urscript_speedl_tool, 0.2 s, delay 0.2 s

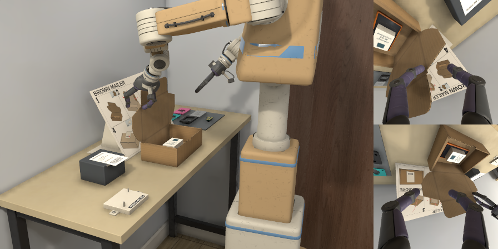R 47 440 1690, -69 70 -16, -4 -25 -97, 60, tips 0 -42 146, 0 35 147. L -188 439 1458, -41 82 40, -89 -25 -39, 48, tips 0 32 146, 0 -32 147. Base. Camera 666, 0 33 94, 100 0 0

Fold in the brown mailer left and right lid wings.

speedl(in_tool([-0.147, -0.012, 0.115, 0.28, 0.26, -0.86]), a=5) # right
rq_move(156) # right
set_thumb([0.000, 0.011, 0.000]) # right
set_index([0.000, 0.022, 0.008]) # right
speedl(in_tool([-0.001, 0.001, 0.002, 0.00, 0.00, 0.00]), a=5) # left
rq_move(159) # left
set_thumb([0.000, 0.000, 0.000]) # left
set_index([0.000, 0.000, 0.000]) # left
set_base([0.000, 0.000, 0.00])
